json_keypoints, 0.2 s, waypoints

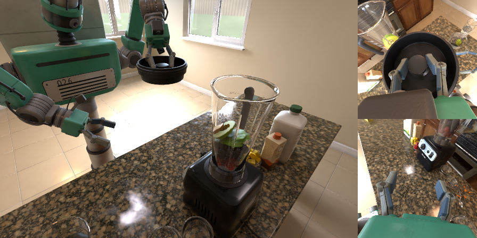R 463 -39 1168, 51 72 -47, 82 -58 0, 85. L 537 135 1377, 66 -34 -67, -46 -89 -1, 40. Base. Camera 976 -178 1537, -63 55 -54, 65 76 1
{"right": {"points": [402.4, -125.9, 1224.7, 420.6, -9.1, 1168.4, 506.2, -69.6, 1168.1]}, "left": {"points": [457.5, 175.8, 1457.4, 523.0, 108.7, 1376.7, 550.9, 162.1, 1377.4]}, "base": [0.0, 0.0, 0.000]}

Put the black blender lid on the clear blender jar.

{"right": {"points": [402.8, -125.7, 1224.8, 421.1, -9.0, 1168.4, 506.3, -69.2, 1168.0]}, "left": {"points": [490.9, 175.2, 1498.9, 564.7, 119.7, 1418.2, 583.4, 166.9, 1418.8]}, "base": [0.1, -0.1, 0.000]}
